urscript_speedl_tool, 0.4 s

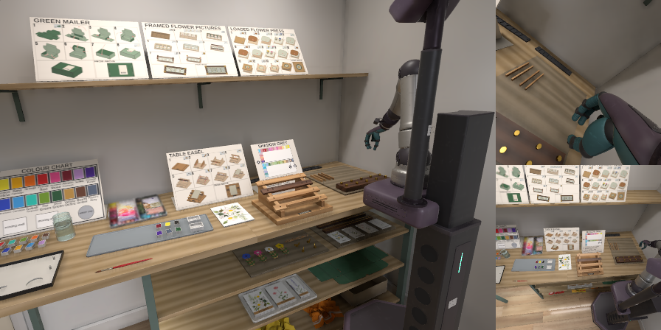R 699 367 1545, -1 100 3, -41 -3 91, 24, tips 15 27 125, 23 66 125, 6 66 125, -10 40 66, -22 39 60. Base. Camera 580, -1 27 96, 100 4 0

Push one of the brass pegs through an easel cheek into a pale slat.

speedl(in_tool([-0.107, -0.038, 0.202, 0.05, 0.01, 0.02]), a=5)
rq_move(191)
set_thumb([0.000, 0.000, 0.000])
set_index([0.000, 0.000, 0.000])
set_middle([0.000, 0.000, 0.000])
set_ring([0.000, 0.000, 0.000])
set_little([0.000, 0.000, 0.000])
set_base([0.000, 0.000, 0.000])
